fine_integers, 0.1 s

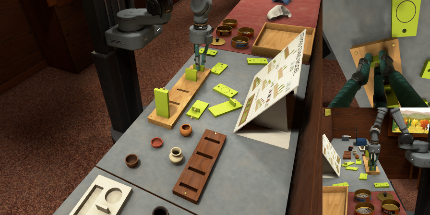R 443 8 48, 1 -1 -100, 86 50 1, 19. Base. Camera 826 -985 684, -41 64 -65, 87 49 -7
44314,797,4786,15569,27130,-27,1926,0,0,0

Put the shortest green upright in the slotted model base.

44320,809,4805,15579,27138,-28,3545,-9,-25,0
